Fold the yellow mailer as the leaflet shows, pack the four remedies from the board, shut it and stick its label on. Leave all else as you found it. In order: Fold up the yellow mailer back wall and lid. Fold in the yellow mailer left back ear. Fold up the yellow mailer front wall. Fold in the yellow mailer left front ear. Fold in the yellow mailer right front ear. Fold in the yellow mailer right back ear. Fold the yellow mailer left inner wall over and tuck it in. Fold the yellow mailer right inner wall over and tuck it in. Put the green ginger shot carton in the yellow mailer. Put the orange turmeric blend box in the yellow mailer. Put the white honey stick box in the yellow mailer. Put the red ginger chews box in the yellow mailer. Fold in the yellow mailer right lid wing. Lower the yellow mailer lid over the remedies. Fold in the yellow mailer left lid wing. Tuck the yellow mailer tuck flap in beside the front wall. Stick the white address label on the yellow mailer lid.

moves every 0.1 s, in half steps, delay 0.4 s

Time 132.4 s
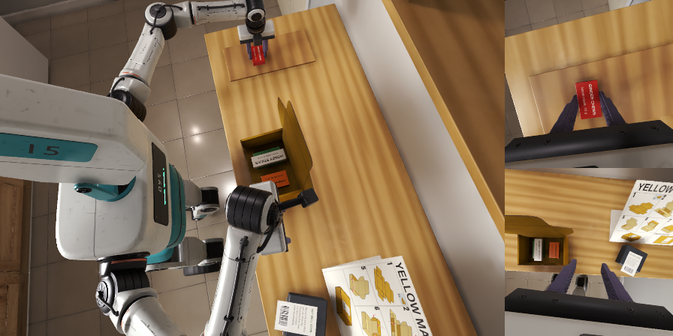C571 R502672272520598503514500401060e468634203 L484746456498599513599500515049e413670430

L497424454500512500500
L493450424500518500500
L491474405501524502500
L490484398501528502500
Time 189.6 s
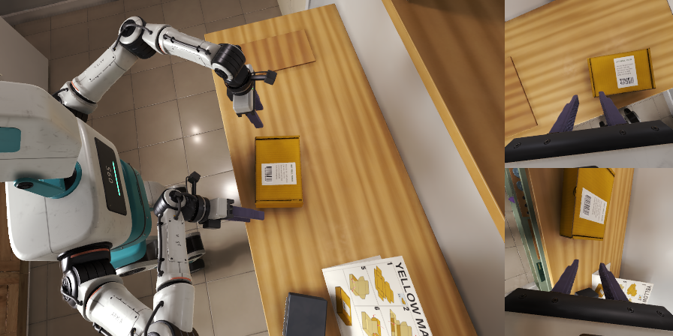C571 R484711283571571500571429499050e452635216 L488700359521598500499500400050e410650395

hold
hold
hold
hold
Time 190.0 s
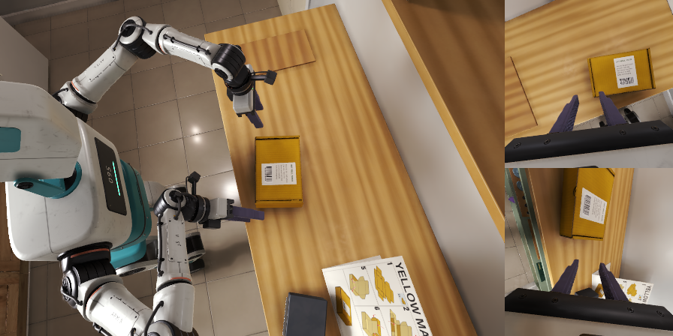C571 R484711283571571500571429499050e452635216 L488700359521598500499500400050e410650395

hold
hold
hold
hold
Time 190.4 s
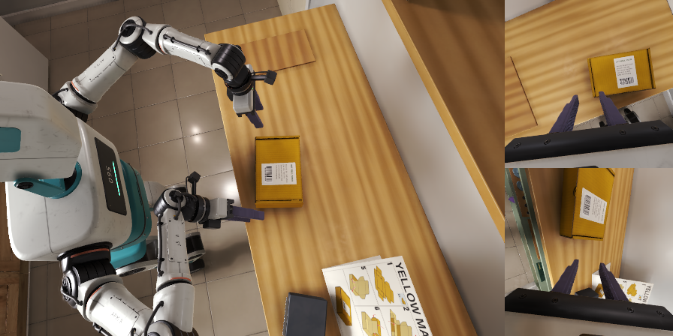C571 R484711283571571500571429499050e452635216 L488700359521598500499500400050e410650395

hold
hold
hold
hold
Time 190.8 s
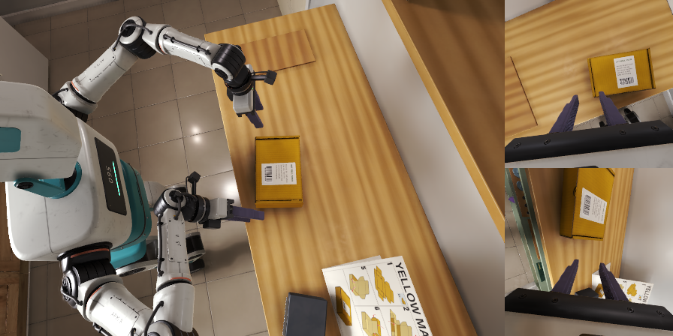C571 R484711283571571500571429499050e452635216 L488700359521598500499500400050e410650395

done
